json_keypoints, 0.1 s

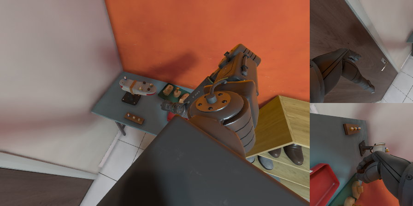R 320 -438 871, 27 -55 -79, 90 44 0, 8, tips 12 29 104, 20 48 104, 5 52 105, -8 36 47, -18 35 43. L 366 434 1552, 0 0 -100, -100 0 0, 81, tips 13 10 103, 18 -89 104, 3 -89 105, -11 -90 102, -24 -88 86. Base. Head -50 54. Camera 99 -56 1524, 38 -44 -81, -76 -65 0
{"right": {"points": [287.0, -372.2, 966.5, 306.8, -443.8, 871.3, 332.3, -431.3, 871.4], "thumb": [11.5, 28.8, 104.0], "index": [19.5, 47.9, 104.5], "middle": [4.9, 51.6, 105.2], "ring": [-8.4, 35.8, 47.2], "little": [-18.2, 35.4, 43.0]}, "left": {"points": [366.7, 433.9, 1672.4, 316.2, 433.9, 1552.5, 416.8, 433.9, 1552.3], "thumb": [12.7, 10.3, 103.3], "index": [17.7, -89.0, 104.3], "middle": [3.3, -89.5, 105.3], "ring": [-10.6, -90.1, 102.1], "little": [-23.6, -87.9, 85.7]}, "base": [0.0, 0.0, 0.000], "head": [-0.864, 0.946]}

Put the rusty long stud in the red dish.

{"right": {"points": [239.7, -398.1, 923.9, 268.0, -476.2, 836.7, 285.9, -467.2, 836.8], "thumb": [11.5, 40.7, 100.1], "index": [18.9, 44.1, 103.1], "middle": [5.0, 42.8, 101.4], "ring": [-8.5, 35.2, 46.8], "little": [-17.9, 35.4, 43.0]}, "left": {"points": [367.0, 433.8, 1672.3, 316.4, 434.0, 1552.4, 417.0, 433.9, 1552.2]}, "base": [0.1, -0.2, 0.000]}
